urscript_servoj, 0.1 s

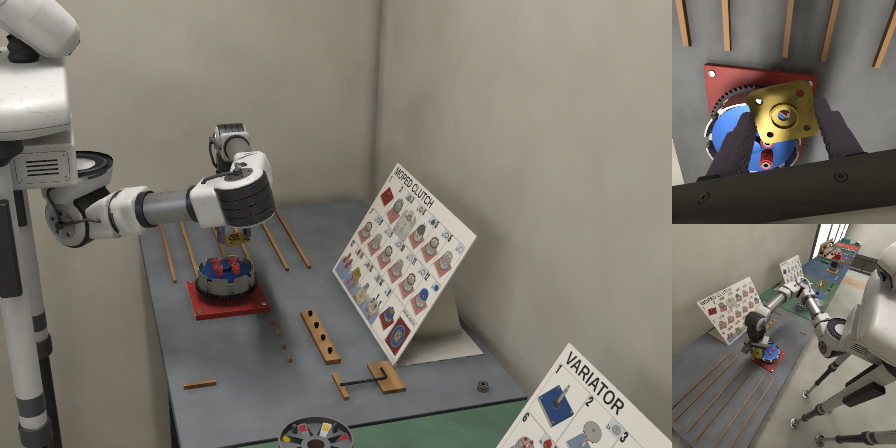R joints 43 104 -81 132 -74 87 -20, 559 145 124, 1 0 -100, 95 32 1, 55. Torso joints 644. Base. Camera 251 -1554 903, 28 87 -40, 95 -30 3
servoj([0.7559, 1.8148, -1.4223, 2.2990, -1.2996, 1.5201, -0.3451])
rq_move(128)
set_torso([0.644])
set_base([0.000, 0.000, 0.0000])

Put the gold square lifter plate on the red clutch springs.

servoj([0.9406, 1.8309, -1.3913, 2.4233, -1.2738, 1.4955, -0.1169])
rq_move(135)
set_base([0.000, 0.000, 0.0001])
